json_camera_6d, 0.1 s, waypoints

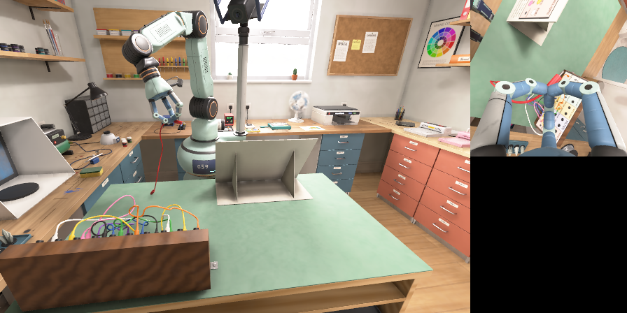R -213 -124 740, 41 88 24, 16 19 -97, 1, tips 0 -10 133, 6 3 130, -7 5 134. Base. Camera 1339, 1 -93 -38
{"arm": {"position": [-0.213, -0.124, 0.740], "rotation": [0.899, -0.432, 0.067, 0.162, 0.186, -0.969], "gripper": 0.001, "thumb": [0.000, -0.010, 0.133], "index": [0.006, 0.003, 0.130], "middle": [-0.007, 0.005, 0.134]}, "base": [0.000, 0.000, 0.000]}

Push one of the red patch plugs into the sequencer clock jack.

{"arm": {"position": [-0.184, -0.112, 0.703], "rotation": [0.948, -0.196, -0.251, -0.207, 0.220, -0.953], "gripper": 0.001, "thumb": [0.000, -0.006, 0.130], "index": [0.004, 0.002, 0.129], "middle": [0.000, 0.000, 0.129]}, "base": [0.000, 0.001, 0.000]}
